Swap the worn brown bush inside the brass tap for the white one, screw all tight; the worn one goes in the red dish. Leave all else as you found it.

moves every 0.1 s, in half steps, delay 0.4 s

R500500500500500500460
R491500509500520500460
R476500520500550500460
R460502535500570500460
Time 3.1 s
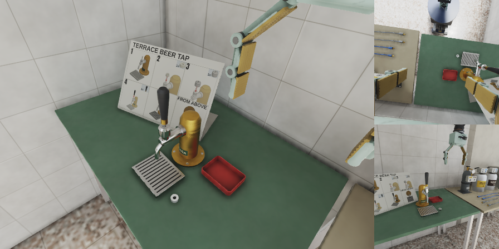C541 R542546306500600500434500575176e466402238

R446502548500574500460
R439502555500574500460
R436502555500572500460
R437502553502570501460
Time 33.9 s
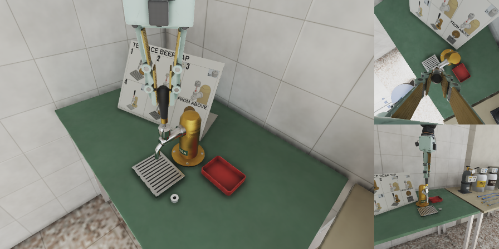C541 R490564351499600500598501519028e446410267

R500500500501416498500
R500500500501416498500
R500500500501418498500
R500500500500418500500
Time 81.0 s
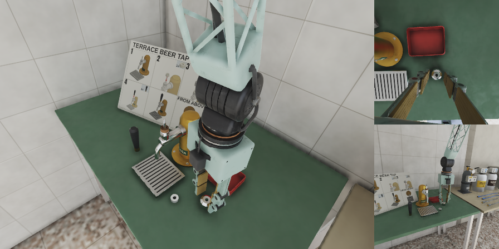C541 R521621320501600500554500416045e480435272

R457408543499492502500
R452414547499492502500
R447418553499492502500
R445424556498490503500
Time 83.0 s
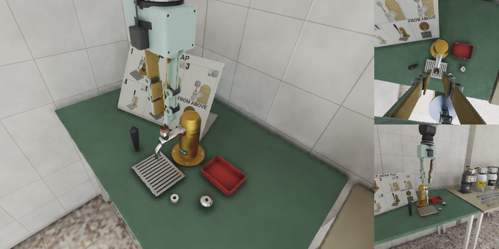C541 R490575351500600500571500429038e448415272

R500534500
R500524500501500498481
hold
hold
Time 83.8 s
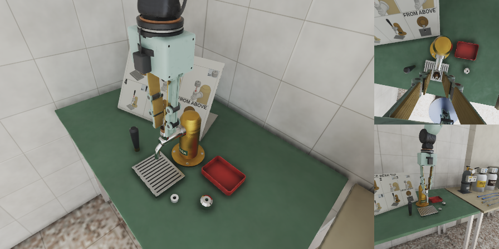C541 R490587351500600500571500429030e450420277

R500466500
R500450500
R500448500499500502500
R500448500
R506452499499502502500
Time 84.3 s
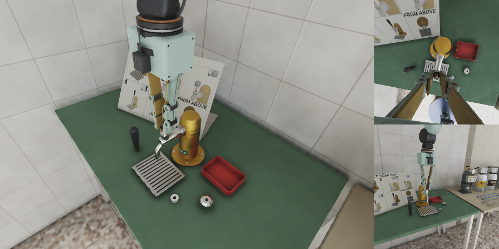C541 R490585351500600500571500429022e450418275

R531468495499504502500
R561490490499506502500
R587520489499508502500
R599546485500508500500
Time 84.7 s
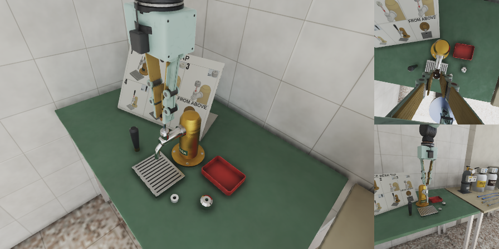C541 R490574351500600501571501429022e448414270

R601562486500508497500
R597570485501508496500
R588578487501508496500
R583586488502508494500
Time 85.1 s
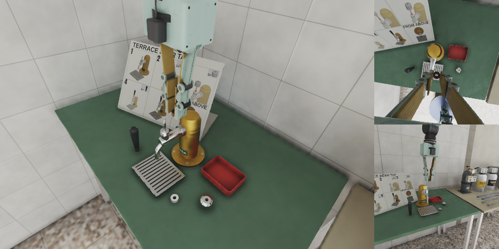C541 R503574349498600500567501426022e457419271

R574594489503508495500
R566598491503508495500
R553604491502508497500
R541604495501508496500
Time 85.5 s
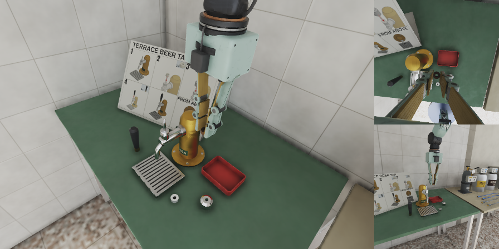C541 R523588346498600499563501423022e472431275

R525588496501508496500
R510566497502506494500
R501540498503504495500
R499526502502502497500
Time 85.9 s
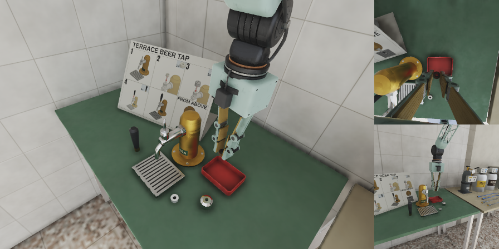C541 R535609345498600499559501419022e483446279

hold
hold
hold
R498512499
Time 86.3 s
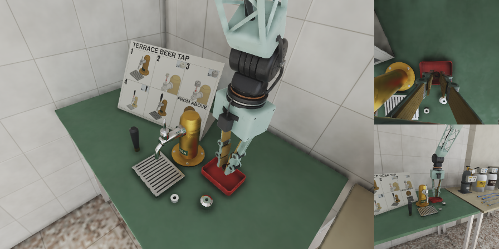C541 R538621344500600500555500417022e486451282

R498526499
R498534499
R500530500
R500522500
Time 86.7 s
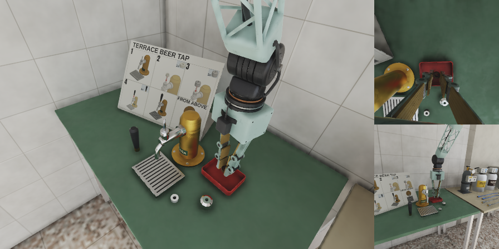C541 R538622344500600500555500417022e486452282

R500516500
hold
R500502500500500500511
hold
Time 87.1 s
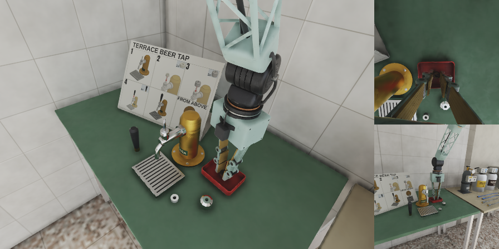C541 R537628344500600500555500417022e487456284

hold
hold
hold
hold
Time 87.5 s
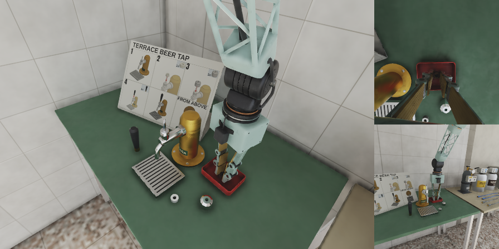C541 R537629344500600500555500417022e488456284

hold
R500482500
R500464500500502500505
R500448500500512500500
R494448498498526499500
R467458484498546499500
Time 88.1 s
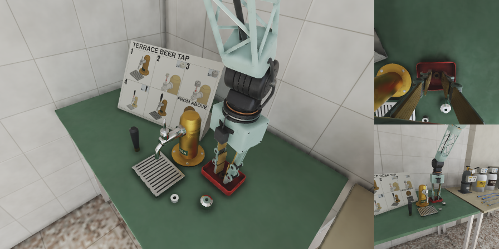C541 R537629344500600500555500417033e487456284

R434470465500562500500
R413486453500568500500
R408494449499570502500
R406506450498570503500
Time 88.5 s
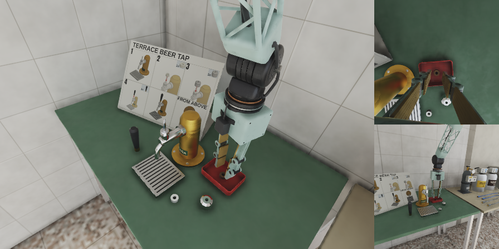C541 R537619344501600500544500410038e484448281

R407512451498570503500
R412520454498570503500
R421526459498570503500
R443532469498568503500
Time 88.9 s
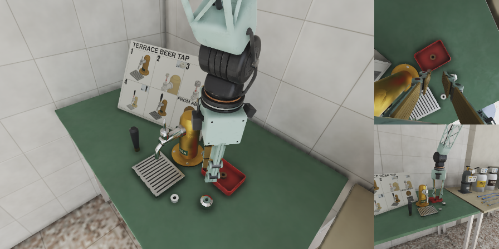C541 R519617334501600501496501400038e474436278

R465532480498564503500
R484526491498544503500
R494520498498522503500
hold
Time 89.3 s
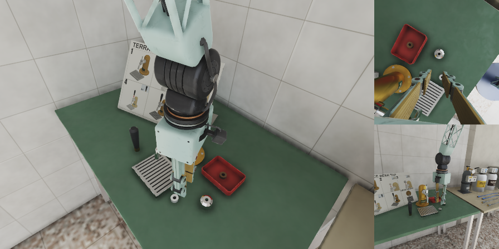C541 R502621325502600501448502415038e468433279

hold
hold
hold
R503512500502500501500
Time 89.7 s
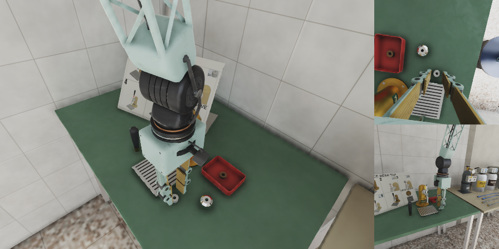C541 R498626323501600500427500432038e469436281

R503522500
R502526501
R499516502500500500480
R498508499
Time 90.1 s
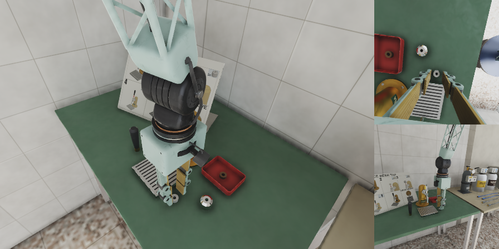C541 R499626324500600500427500432038e470436281

hold
hold
hold
hold
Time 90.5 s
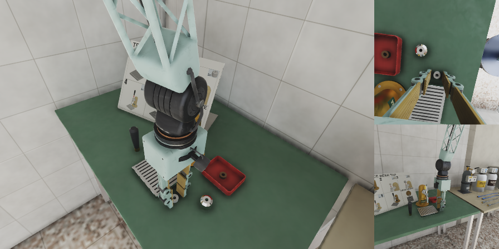C541 R499630324500600500427500432038e471439283

R500482500500498500500
R500460500501494498500
R499430502500484500500
R498410506500474500500
R496398512497470500500
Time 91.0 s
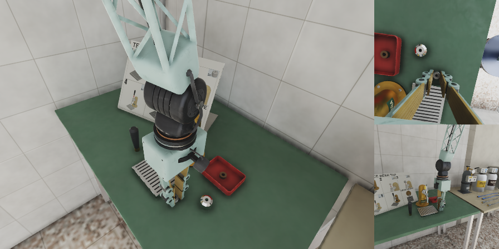C541 R499631323500600500427500432022e471438282

R494394518497470500500
R493396527497470500500
R492396531499470502500
R489400536499470502500
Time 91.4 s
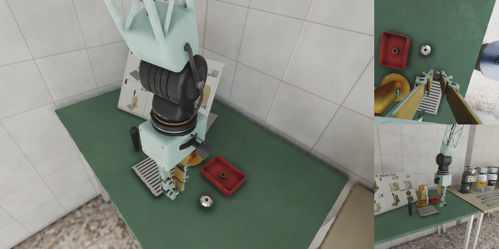C541 R499615324501600501437501423022e464426275

R488404541499470502500
R485406548499470502500
R485410556499470502500
R481420560499470502500
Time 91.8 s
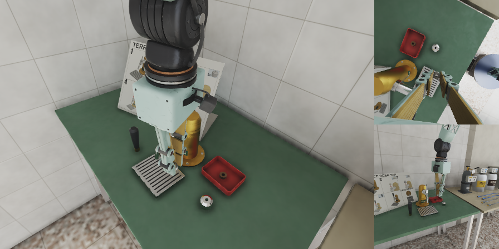C541 R497594330501600501455501411022e456415267

R481434565499470502500
R481466560500470500500
R487500550502470501500
R493530530502474501500
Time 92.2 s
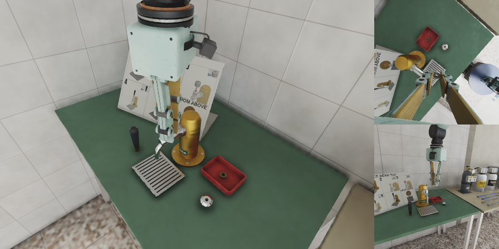C541 R494574340501600500475501403022e449410265

R499538512502478501500
R499534502
R500522500503496500500
hold
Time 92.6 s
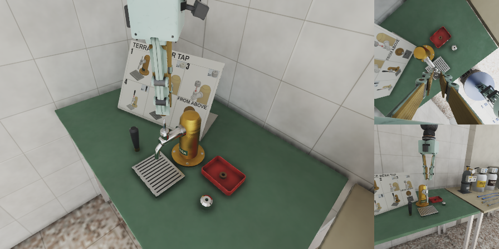C541 R490569351500600499496499400022e447413270

R500504500
hold
hold
hold
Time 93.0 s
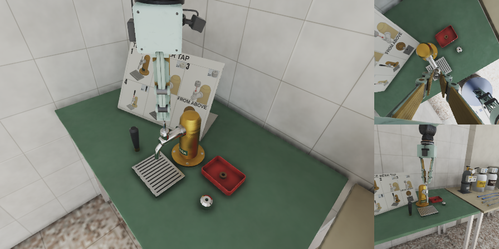C541 R490575351500600500504500400022e448415271

R500502500
R500504500
R500508500
R500510500
R500512500
R500510500
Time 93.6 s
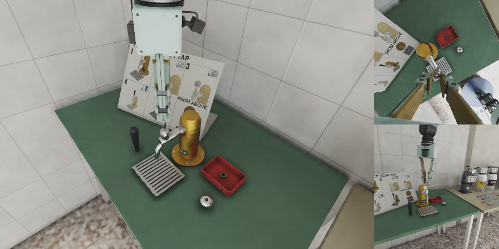C541 R490575351500600500504500400022e448415272

R500510500
R500510500
R500512500
R500512500
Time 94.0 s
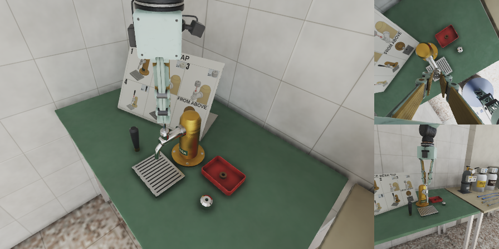C541 R490577351500600500504500400022e448416273

R500510500
R500510500
R500510500
R500512500
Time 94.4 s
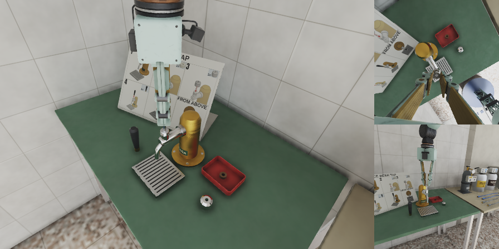C541 R490580351500600500504500400022e449417274

R500510500
R500510500
R500510500
R500512500
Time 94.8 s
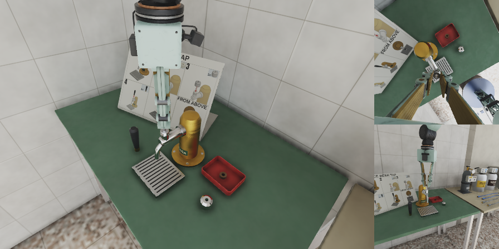C541 R490582351500600500504500400022e449418275

R500512500
R500512500
R500510500
R500510500
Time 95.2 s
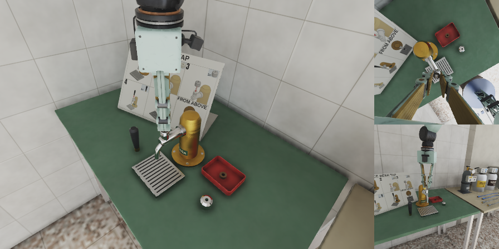C541 R490584351500600500504500400022e450419275

R500510500
R502510501
R500500500
hold
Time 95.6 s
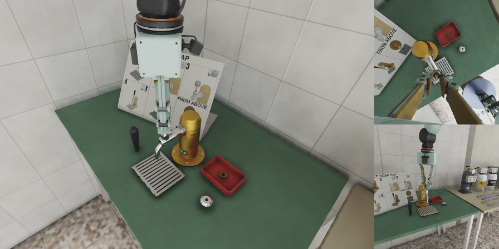C541 R490586351500600500504500400022e450420276

R500500500
hold
hold
hold
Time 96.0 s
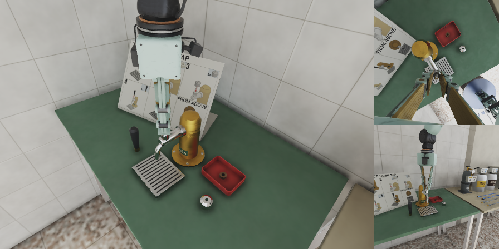C541 R490587351500600500504500400022e450420277

R500500500500500500514
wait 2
R500496500
R500480500
R500458500500500500529
R500438500500498500500
R504434498499496502500
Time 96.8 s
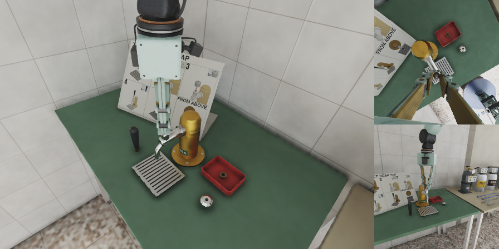C541 R490587351500600500504500400022e450420276

R516448484499490502500
R534476466499484502500
R553510447499480502500
R567538435500478500500
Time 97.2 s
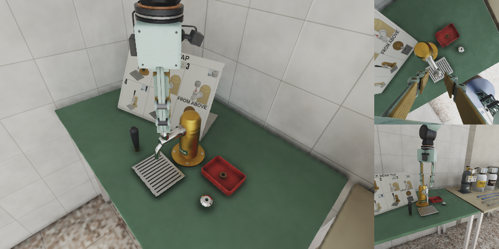C541 R490578351500600501505501400052e448415272

R570560430498478499500
R568568433498480499500
R563576439498480499500
R556584442498480499500
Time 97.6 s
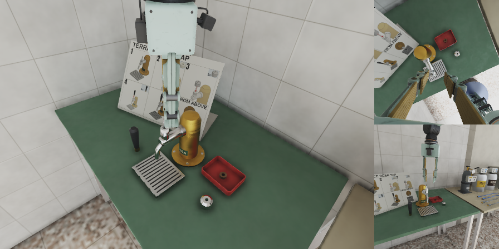C541 R498574343500600500516500401052e454413266

R549592449500480497500
R544596455500480497500
R536600464500480497500
R526600474500480497500
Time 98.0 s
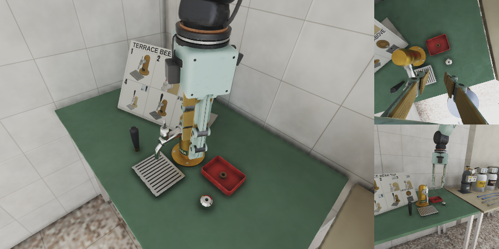C541 R512589330499600500531500405052e466420266

R513584485500480497500
R507564493501482496500
R501538498
R498524499501496498500
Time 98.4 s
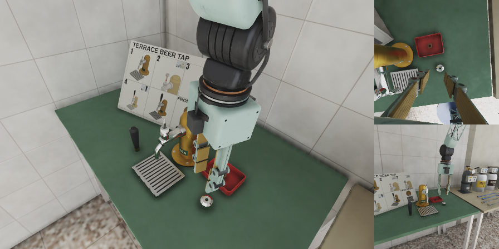C541 R520609321498600500545501411052e478431269

R499510502
hold
hold
hold
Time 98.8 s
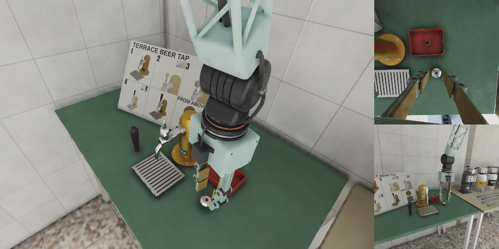C541 R522621320500600500553500416052e481437273

R500514500
R498526499500500497500
R498536499
R498532499
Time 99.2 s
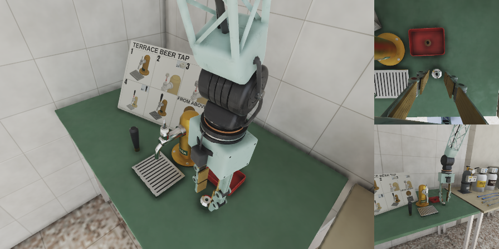C541 R522622320500600500554500416052e481437273

R503524500
R502514501500500500472
R500506500
hold
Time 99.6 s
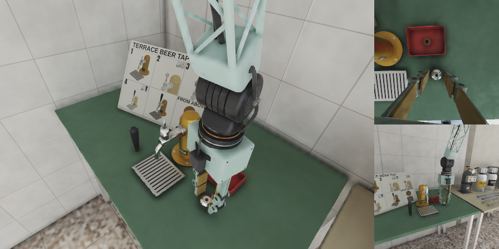C541 R521627320500600500554499416052e483441276

hold
hold
hold
R500480500
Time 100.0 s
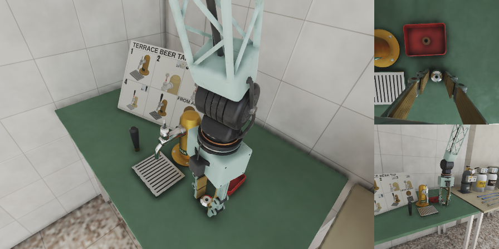C541 R522630320500600500554499416046e484443276

R499456502502498501500
R494420505502494501500
R488400513499490502500
R479390522499488502500
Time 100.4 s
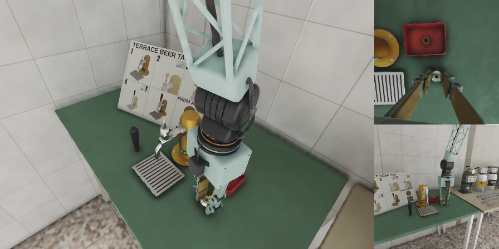C541 R522630320500600500554499416034e483442276

R471392531498488503500
R463396538498488503500
R457400543499488502500
R452406549499488502500
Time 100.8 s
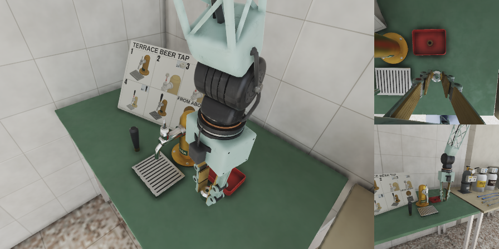C541 R520613321501600501558500418034e475429270

R446410555499488502500
R442416560498488503500
R440422563499488502500
R436432565500488503500
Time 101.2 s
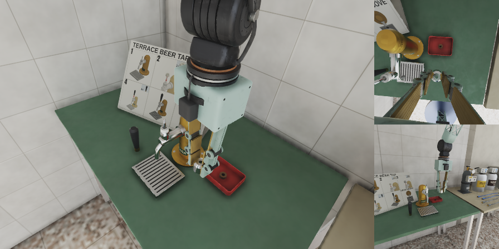C541 R512592329501600501565500424034e463418266

R435448567500488503500
R447478553500488503500
R462510539500488503500
R480536520
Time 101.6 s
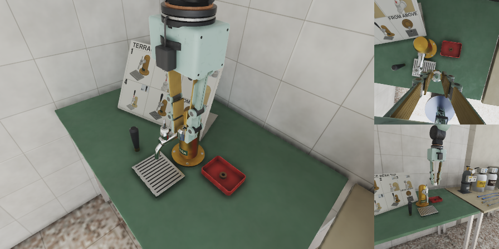C541 R501575341501600500571499429034e452412266

R494544508
R500538500
R500526500
hold
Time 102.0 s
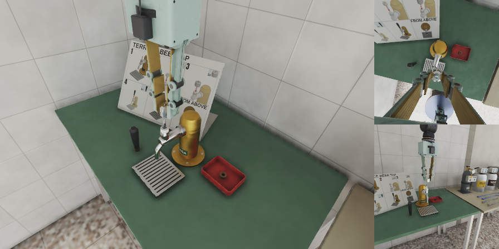C541 R491572351500600499577499436034e447414271

R500502500501498498500
hold
hold
hold
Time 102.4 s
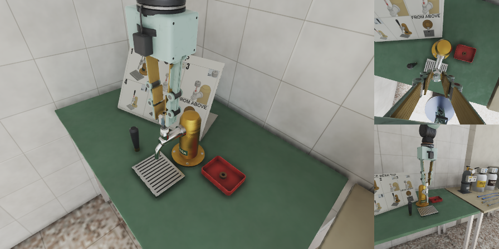C541 R491579351499600500577500436034e449417273

R498502499
R498504499
R500508500
R500510500
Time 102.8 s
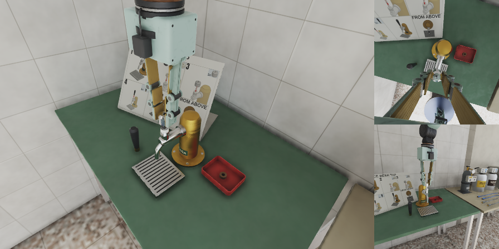C541 R491579351500600500577500436034e449416273

R500512500
R500510500
R500510500
R500510500
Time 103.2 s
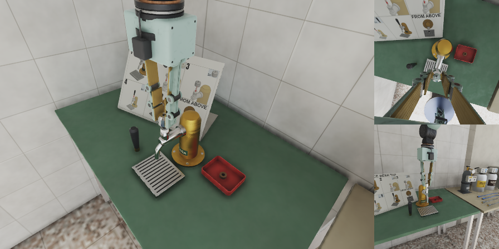C541 R490580351500600500577500436034e449417274

R500510500
R500510500
R500510500
R500512500
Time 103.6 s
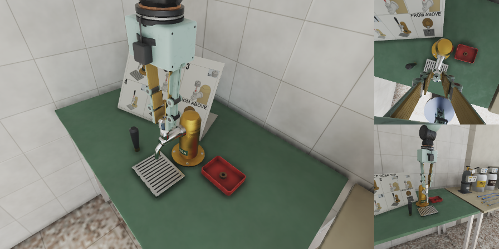C541 R490582351500600500577500436034e450418274

R500510500
R500510500
R500510500
R500512500
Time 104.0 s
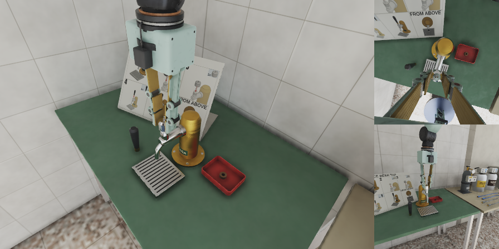C541 R490584351500600500577500436034e450419275

R500510500
R500510500
R500510500
R500510500
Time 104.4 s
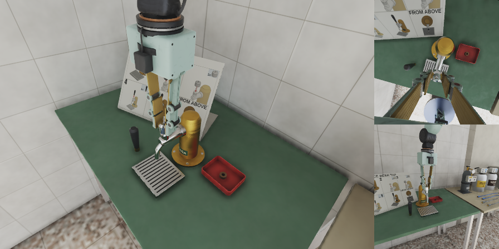C541 R490587351500600500577500436034e451420276

R500500500
hold
hold
hold
